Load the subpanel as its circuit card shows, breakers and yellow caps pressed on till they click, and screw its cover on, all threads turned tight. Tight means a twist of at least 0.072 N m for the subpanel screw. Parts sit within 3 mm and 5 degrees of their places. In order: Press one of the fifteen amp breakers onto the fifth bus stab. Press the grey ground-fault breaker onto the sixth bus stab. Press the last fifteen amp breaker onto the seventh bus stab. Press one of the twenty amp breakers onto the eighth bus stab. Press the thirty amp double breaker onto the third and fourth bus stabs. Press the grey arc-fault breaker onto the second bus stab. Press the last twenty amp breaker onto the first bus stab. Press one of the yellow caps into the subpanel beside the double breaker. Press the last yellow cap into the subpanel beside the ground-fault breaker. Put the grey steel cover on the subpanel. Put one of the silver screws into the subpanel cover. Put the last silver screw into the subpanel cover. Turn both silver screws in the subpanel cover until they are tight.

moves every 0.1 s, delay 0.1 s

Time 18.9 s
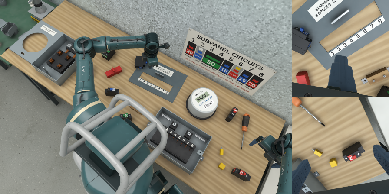C566 R627745289500600500563500422110e591681225 L506755409501600500522500402000e432701397

L499500505501487502540
L499500509501476504540
L498501512502467506540
L497501515504458508540
L496500517506454508540e517496501
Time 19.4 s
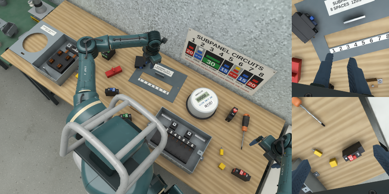C566 R627745289500600500563500422110e591681225 L505755414492600501564506424035e436701398

L496500518508451508540e516494500
L497500518509451508540
L497500517511452508540
L496500517513452508500
L496500517515453507500
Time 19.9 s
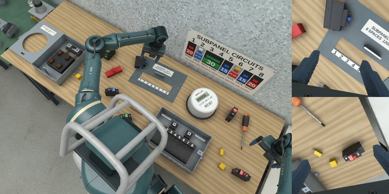C566 R627745289500600500563500422110e591681225 L503756423475597503597525504080e446700398

L497500517516454507500e520498498
L497500518518454506500e521497498
L497499518519454506500e522498497
L497500517520456506500
L497501517522457506500
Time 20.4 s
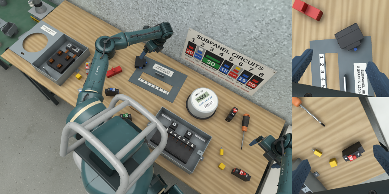C566 R627745289500600500563500422110e591681225 L501756433459591504555521581093e457699396

L497507515520464505500
L497514512516471504500
L498525507511481503500
L500534504506490502500
L500536502
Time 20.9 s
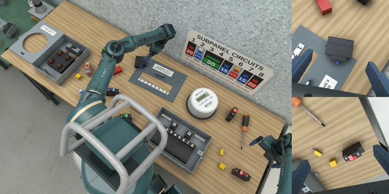C566 R627745289500600500563500422110e591681225 L500765438450587505511501599093e465706394

L500534500501500500500e506513498
L500525500
L501516500
L500508500
hold
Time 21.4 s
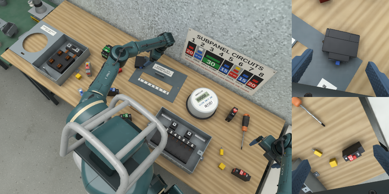C566 R627745289500600500563500422110e591681225 L500777438450586506511500599093e468711394

hold
hold
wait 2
L501500501
hold
hold
